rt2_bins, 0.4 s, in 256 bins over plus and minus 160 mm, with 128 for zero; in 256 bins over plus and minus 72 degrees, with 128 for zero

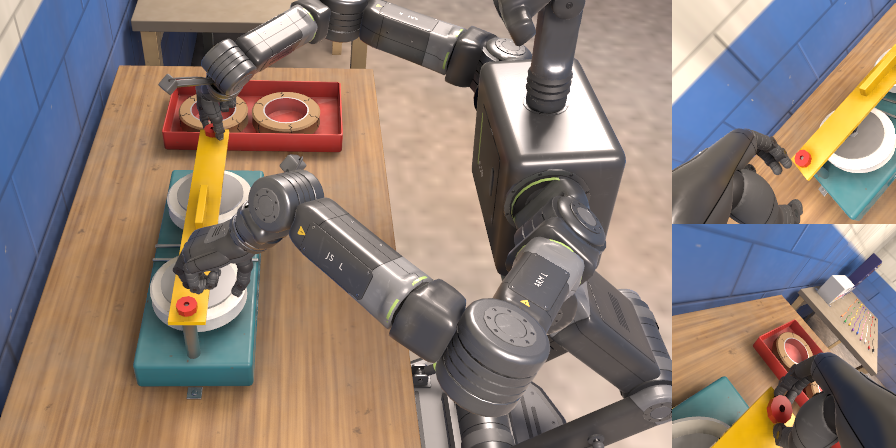R 574 -226 979, 0 0 -100, 34 -94 0, 25, tips 7 27 123, 23 67 126, 6 67 125, -10 43 56, -22 42 51. L 514 251 1051, 0 0 -100, -97 24 0, 38, tips 15 -22 124, 24 -75 125, 6 -75 125, -10 -41 65, -22 -39 59. Base. Camera 396 987 1851, -4 -73 -68, -100 2 4

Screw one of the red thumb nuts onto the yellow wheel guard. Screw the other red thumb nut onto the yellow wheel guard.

0 128 128 134 128 128 128 151 132 122 128 128 136 128 128 134 128 128 126 131 128 127 130 158 113 108 128 128 156 144 128 139 130 128 124 129 128 125 129 128 128 129 128 128 128 128 128 128
